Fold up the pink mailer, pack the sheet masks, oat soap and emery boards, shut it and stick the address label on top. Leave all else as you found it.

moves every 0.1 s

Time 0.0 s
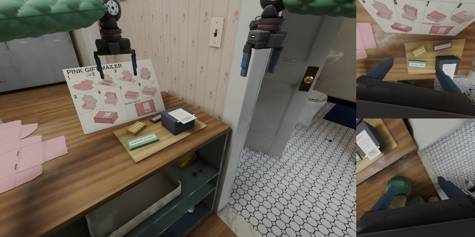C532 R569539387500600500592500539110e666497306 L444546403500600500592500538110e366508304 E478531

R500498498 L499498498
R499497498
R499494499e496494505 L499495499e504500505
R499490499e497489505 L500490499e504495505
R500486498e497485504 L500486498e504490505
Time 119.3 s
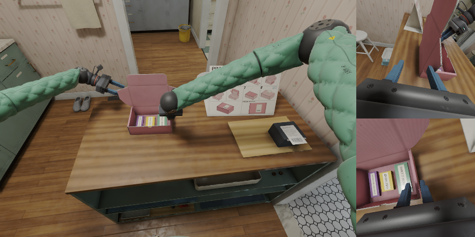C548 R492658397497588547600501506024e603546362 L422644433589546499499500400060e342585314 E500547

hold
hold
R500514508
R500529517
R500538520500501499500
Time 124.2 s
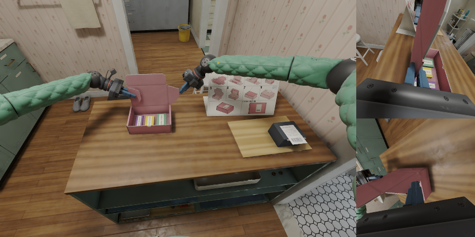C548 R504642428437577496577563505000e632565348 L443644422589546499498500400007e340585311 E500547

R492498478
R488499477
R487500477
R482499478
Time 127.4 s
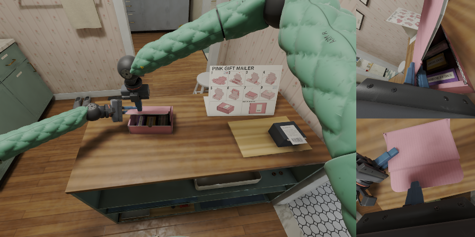C548 R457632383500600501600500506000e570522364 L446653406586531541496584445007e330605281 E500547

hold
hold
R500504496500502500500
R499509492500505500500
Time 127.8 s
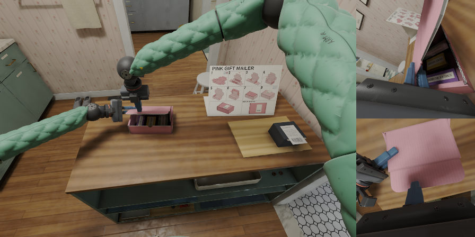C548 R457634382501600500600499504000e570522365 L446653406586531541496584445007e330605281 E500547

R499514490
R500517490
R502521492
R502524494
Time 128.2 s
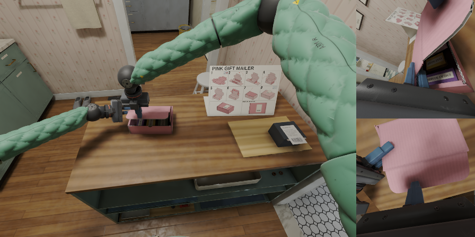C548 R456640379501600500600499501000e568526366 L446654405586531541495584446007e330605281 E500547

R502525498
R501523502 L501496499
R501521507e491519503
R501519511
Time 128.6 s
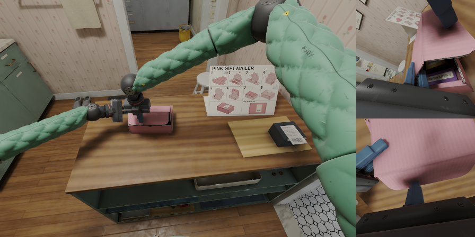C548 R456650381501600500600499501000e566531366 L446654406585532541495584446007e330605281 E500547

R501516515
R501512517
R502508517
R502505515 L502498497501501499500
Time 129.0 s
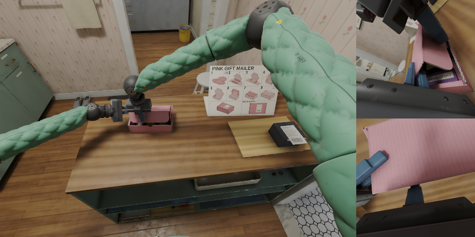C548 R456655387501600500600499501000e565536367 L446654406585531541496584446007e330604281 E500547

R502507507 L503502497506503500500e510523496
R501512499 L503506496512505500500e516539490
R501516493 L503509494515505500500e520548484
R501517492 L502510493516503500500e520548480
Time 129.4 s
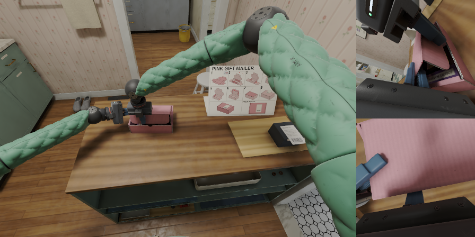C548 R456660387501600500600499501000e564540367 L447656405587526542493590457007e333615277 E500547

R501511495 L501507495511501500500e516534487
L501503497e510517496
Le506507502
hold
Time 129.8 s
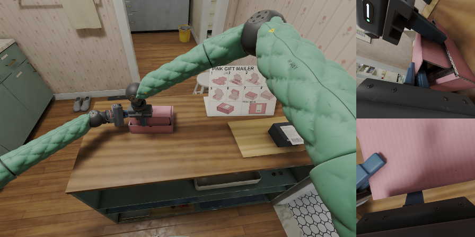C548 R456664386501600500600499501000e563542368 L447658405587522543493594466007e336622273 E500547

R501496499
R502483499
R504470499
R505461500
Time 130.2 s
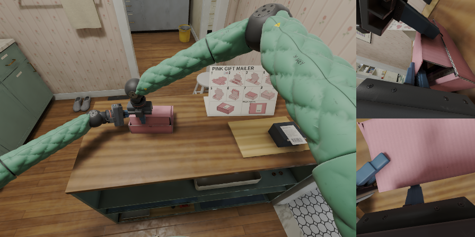C548 R457656386501600500600499501000e565538367 L447658404587522543493594466007e336622273 E500547

R506463501e506483498
R507473512e503492499
R508488523e503503500
R510505526 L501499499
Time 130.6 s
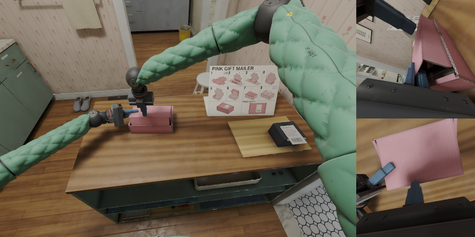C548 R460648392500600500600500501000e569532367 L447658405587522543493594466007e336623273 E500547

R510515521
R507513512
L501498498500500501511
R501499499
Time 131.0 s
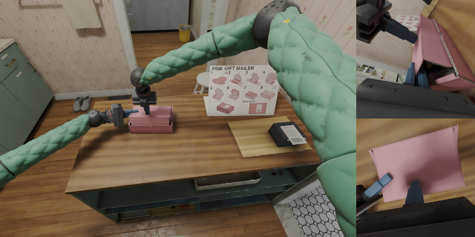C548 R462653397501600500600499501000e569536367 L447658404587522543493594466007e336622272 E500547

R501498498
L501499499
L499498499501500500500
L487494493e503510489
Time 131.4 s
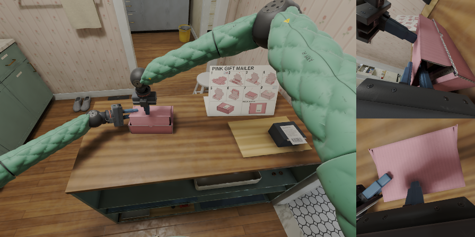C548 R462652397501600500600499501000e569536367 L446658404587523543493594466018e336622272 E500547

L474490486e500512476
L466488482e498513470
L466488482e499512472
L467487482e496504476
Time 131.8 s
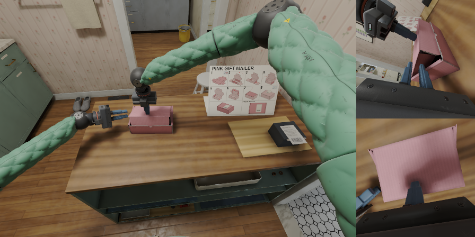C548 R462652397501600500600499501000e570536367 L432653397587522543493594466018e334625260 E500547

R501501499 L469485484e495500479
R501507497 L476487488e499504484
R501514495 L484491491e502507490
R501520494 L493495495
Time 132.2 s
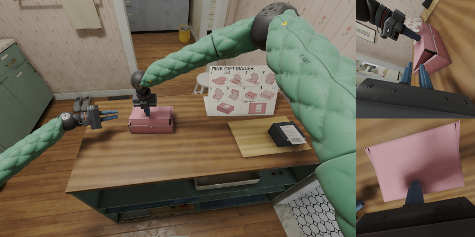C548 R462656396501600500600499501000e569537368 L423649393587522543493594466018e331624251 E500547

R502520495
R502520496
R501517497
R501511498
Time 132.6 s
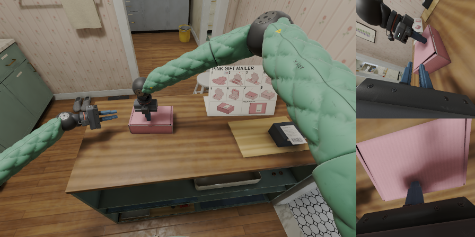C548 R462663395501600500600499501000e568542368 L423649393587522543493594466018e331624250 E500547

R501509498
R501510498
hold
hold
